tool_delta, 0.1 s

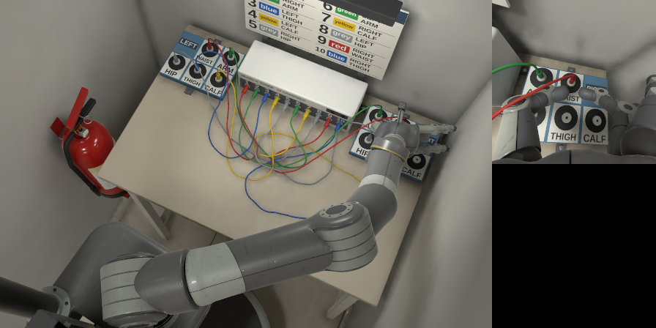R 398 1385 643, 37 71 61, 92 -17 -36, 15, tips 0 -21 158, 30 124 157, 0 18 160, -30 121 160. Base. Camera 1470, -3 93 36, 100 3 0

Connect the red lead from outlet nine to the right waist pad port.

R494501458497494487499t500500500i500499500m500500500r500503497 B500500500
